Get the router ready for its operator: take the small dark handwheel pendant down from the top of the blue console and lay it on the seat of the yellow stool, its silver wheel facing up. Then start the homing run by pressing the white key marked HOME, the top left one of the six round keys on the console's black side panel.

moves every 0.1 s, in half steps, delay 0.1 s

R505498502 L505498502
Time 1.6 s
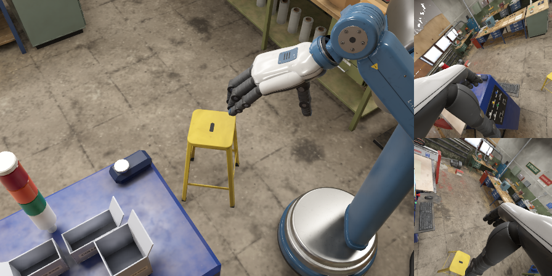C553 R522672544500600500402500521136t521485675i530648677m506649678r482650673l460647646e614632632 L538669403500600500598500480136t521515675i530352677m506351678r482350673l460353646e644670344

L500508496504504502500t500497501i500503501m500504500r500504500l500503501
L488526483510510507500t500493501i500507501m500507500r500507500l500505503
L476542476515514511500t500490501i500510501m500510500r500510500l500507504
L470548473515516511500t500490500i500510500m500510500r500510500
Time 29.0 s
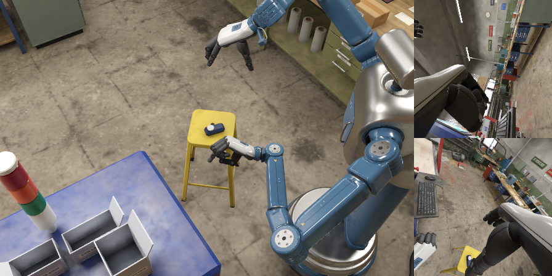C553 R522768544500600500402500521136t521485675i530648677m506649678r482650673l460647646e613728631 L505868494417545467555559441000t530438614i525432677m509438606r486443594l468445585e577839385

L509442403505490524500e552470433
L509442403505490524500e553466436
L509442401505490522500
L509442401505490522500
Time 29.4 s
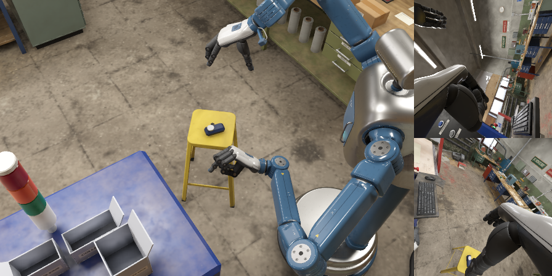C553 R522767544500600500402500521136t521485675i530648677m506649678r482650673l460647646e613728631 L506855473412532464548570447000t530438614i525432677m509438606r486443594l468445585e589832370

L509440403505492522500
L510442404505492522500
L511440402506492520500e563454452
L510440404506492520500e562450455
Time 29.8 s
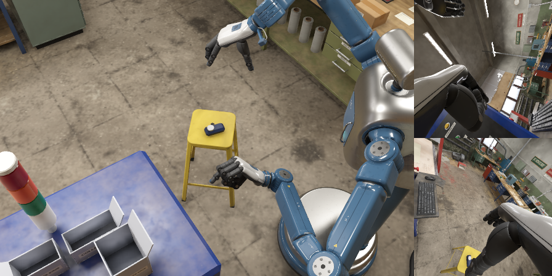C553 R522768544500600500402500521136t521485675i530648677m506649678r482650673l460647646e613728631 L508843452410521461539579453000t530438614i525432677m509438606r486443594l468445585e604823356

L510438404506492520500
L510438404507492519500
L512438405507494519500
L511438406507494519500
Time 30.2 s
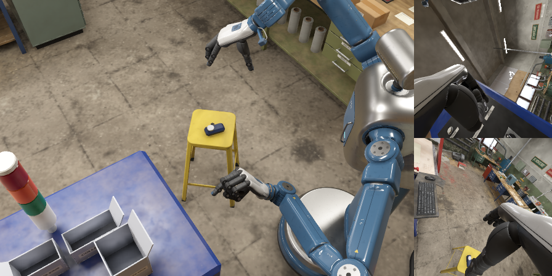C553 R522768544500600500402500521136t521485675i530648677m506649678r482650673l460647646e613728631 L510830431410511458530586459000t530438614i525432677m509438606r486443594l468445585e619812347

L511438406506494516500
L511436406506492516500
L514436405508494517500
L513434407509494515500
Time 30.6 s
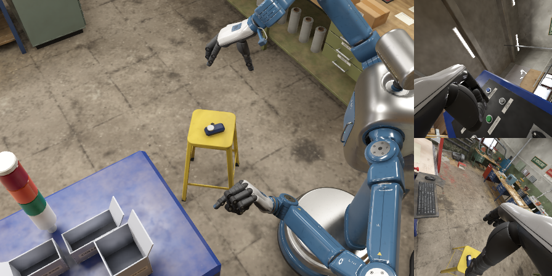C553 R522768544500600500402500521136t521485675i530648677m506649678r482650673l460647646e613728632 L512817411411504455521591465000t530438614i525432677m509438606r486443594l468445585e635802341

L515434408507494514500e565468488
L515434408507494514500
L515434408509496513500
L513434412508496510500
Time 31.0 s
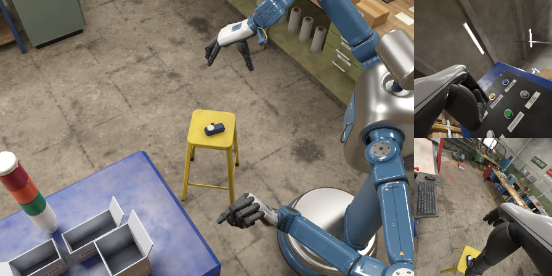C553 R522768544500600500402500521136t521485675i530648677m506649678r482650673l460647646e613728632 L514803390412498452513595471000t530438614i525432677m509438606r486443594l468445585e650794338

L512440420507496510500
L510450434505498509500
L508466458504498506500
L504482482
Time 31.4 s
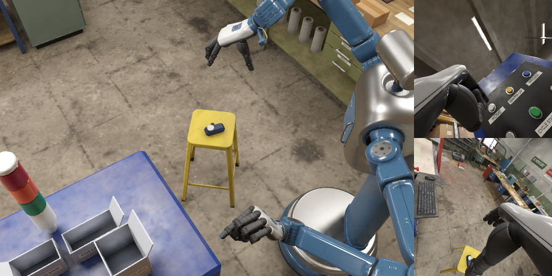C553 R522768544500600500402500521136t521485675i530648677m506649678r482650673l460647646e613728632 L516791373413495451507597477000t530438614i525432677m509438606r486443594l468445585e662788338

hold
hold
hold
hold
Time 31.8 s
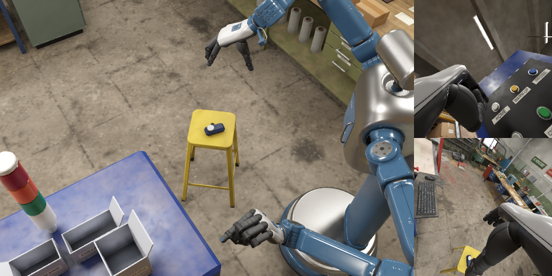C553 R522768544500600500402500521136t521485675i530648677m506649678r482650673l460647646e613728632 L516789370413494450506597478000t530438614i525432677m509438606r486443594l468445585e663787338

L505496502
L506496507
L505496509
hold
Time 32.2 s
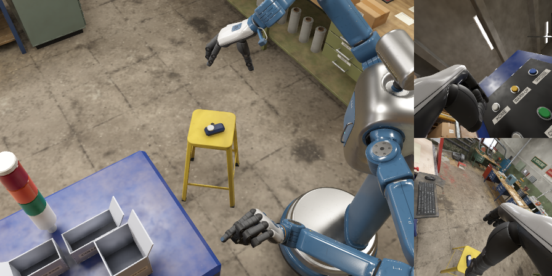C553 R522768544500600500402500521136t521485675i530648677m506649678r482650673l460647646e613728631 L516789371414494450506597478000t530438614i525432677m509438606r486443594l468445585e663787338

hold
L504498502
hold
L499498497
L483498488
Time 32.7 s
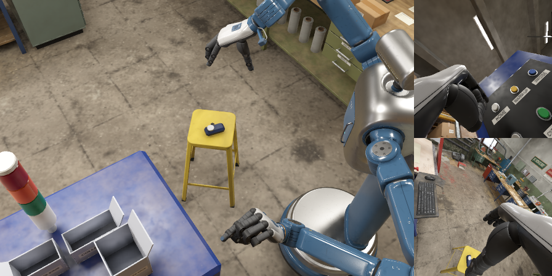C553 R522768544500600500402500521136t521485675i530648677m506649678r482650673l460647646e613728632 L516789371414494450506597478000t530438614i525432677m509438606r486443594l468445585e663788338

L468498479
L461500476
L464500477
L474498484
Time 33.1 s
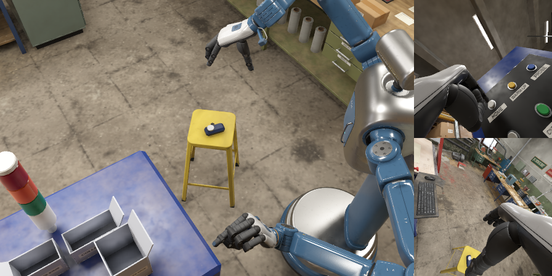C553 R522768544500600500402500521136t521485675i530648677m506649678r482650673l460647646e613728631 L509790366413494450506597477000t530438614i525432677m509438606r486443594l468445585e659789338

L485496489
L490496493
L490496493
L486496492
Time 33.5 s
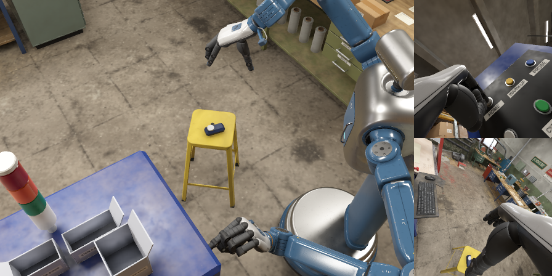C553 R522768544500600500402500521136t521485675i530648677m506649678r482650673l460647646e613728632 L505790364413494450506597477000t530438614i525432677m509438606r486443594l468445585e657790338

L488498492i500501500
L492500494
Li499498501
hold
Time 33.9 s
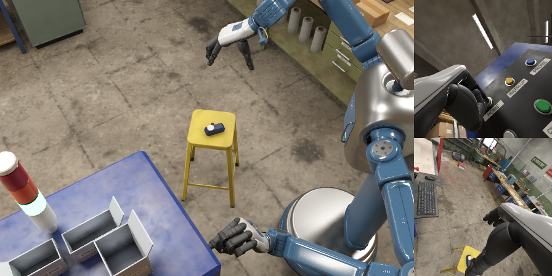C553 R523767544500600500402500521136t521485675i530648677m506649678r482650673l460647646e613728631 L504789363413494451506597477000t530438614i525435676m509438606r486443594l468445585e655791338

Li499496501
L494500493i499498501
L509500504i499497501
L531502518i499497501
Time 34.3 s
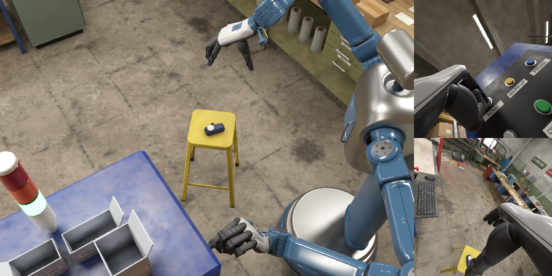C553 R522767544500600500402500521136t521485675i530648677m506649678r482650673l460647646e613728631 L504790363413494451506597477000t530438614i525433676m509438606r486443594l468445585e655791338

L556498536e527496499
L573494546
L580492551500500500500i500501500
L576496550
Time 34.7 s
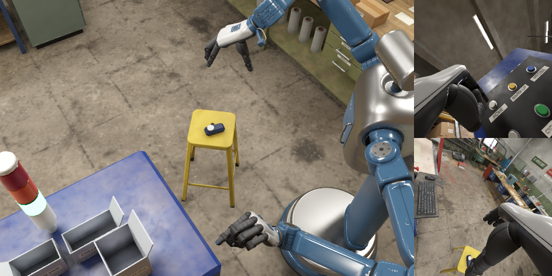C553 R522768544500600500402500521136t521485675i530648677m506649678r482650673l460647646e613728631 L514790370413494450506597478000t530438614i524431677m509438606r486443594l468445585e661789338

L564500544
L548500535
L530500520
L514498508
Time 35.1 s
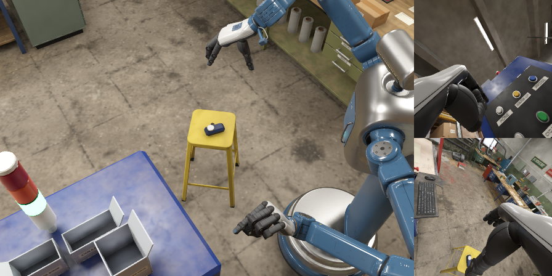C553 R522768544500600500402500521136t521485675i530648677m506649678r482650673l460647646e613728631 L527790378413494450507597478000t530438614i524432677m509438606r486443594l468445585e668786338

L505498504500500500500
L505496504
hold
hold
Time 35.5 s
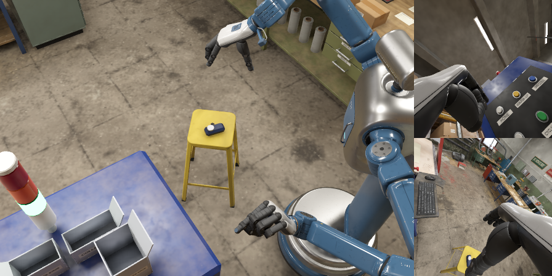C553 R522768544500600500402500521136t521485675i530648677m506649678r482650673l460647646e613728631 L527790378413495450507597478000t530438614i524432677m509438606r486443594l468445585e668786338

L504496502
hold
hold
hold
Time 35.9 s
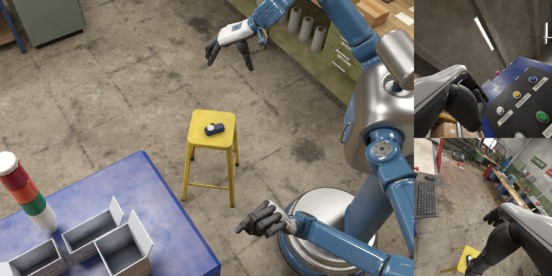C553 R522768544500600500402500521136t521485675i530648677m506649678r482650673l460647646e613728631 L527790378413495450507597478000t530438614i524432677m509438606r486443594l468445585e668785338

hold
hold
hold
hold
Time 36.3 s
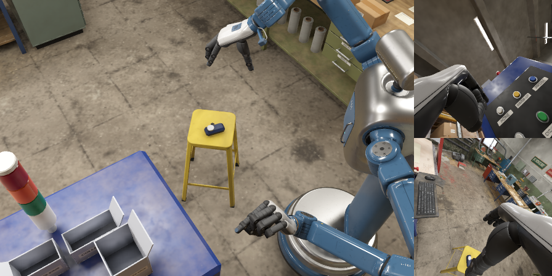C553 R522768544500600500402500521136t521485675i530648677m506649678r482650673l460647646e613728631 L527790378413495450507597478000t530438614i524432677m509438606r486443594l468445585e668785338

done
